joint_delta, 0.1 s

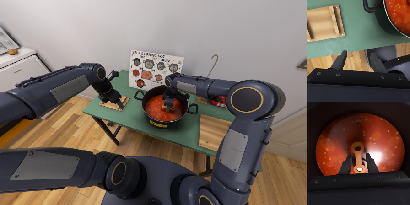R joints -27 44 8 84 -24 66 140, 472 17 65, 0 0 -100, -100 9 0, 36. L joints -1 -9 -5 112 -18 67 -20, 349 299 171, 16 -6 -98, -34 -94 0, 62. Torso joints 433. Base. Camera 47 19 610, 63 15 -77, 23 -97 0

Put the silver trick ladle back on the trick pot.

R496491501494504516498500 B500500500
